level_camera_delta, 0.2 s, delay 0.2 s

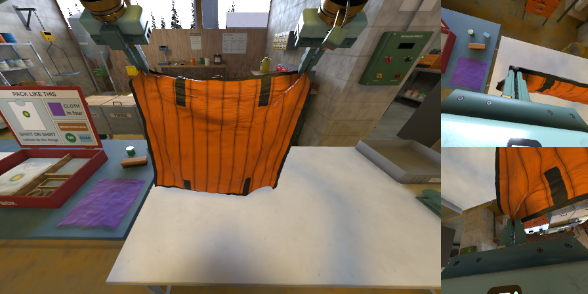R 224 52 439, 7 81 58, -99 -1 13, 4. L -208 49 442, 1 82 57, 100 -1 0, 4. Base. Head 0 35. Camera 581, 0 57 82, 100 0 0

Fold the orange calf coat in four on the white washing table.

R505510543504507510496 L498511544505500500496 B500500500 E500501
